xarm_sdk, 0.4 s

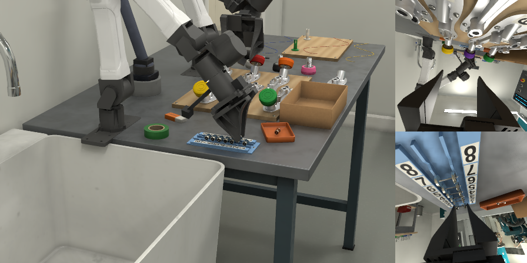R 396 -295 28, 64 -1 -77, 2 100 1, 25. L 259 90 112, 8 -96 -27, 100 9 0, 75. Camera 862 -1666 604, -36 86 -36, 92 38 0
right.set_servo_cartesian([395.9, -294.7, 28.3, 179.6, 39.5, 178.9])
right.set_gripper_position(285)
left.set_servo_cartesian([258.9, 90.1, 112.5, 179.9, 74.1, 95.0])
left.set_gripper_position(850)

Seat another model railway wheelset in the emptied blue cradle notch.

right.set_servo_cartesian([396.7, -294.8, 24.9, 179.6, 39.6, 178.9])
right.set_gripper_position(270)
left.set_servo_cartesian([258.9, 90.0, 112.5, 179.9, 74.1, 94.9])
